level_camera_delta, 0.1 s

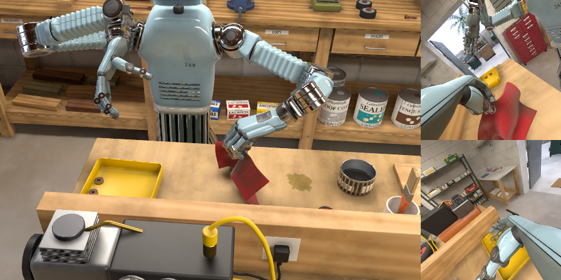R -201 643 1019, 78 45 -42, -61 42 -67, 108, tips 16 23 126, 25 155 127, 7 155 127, -11 156 122, -28 156 103. L 99 815 997, 0 100 0, 100 0 4, 0, tips 17 -84 124, 24 -99 127, 7 -98 127, -11 -96 122, -28 -98 106. Camera 935, 1 62 79, 100 -1 0

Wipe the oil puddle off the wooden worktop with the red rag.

R500500500 L539516499498497500500t501491495i499509498m500504499r500500500l500500500
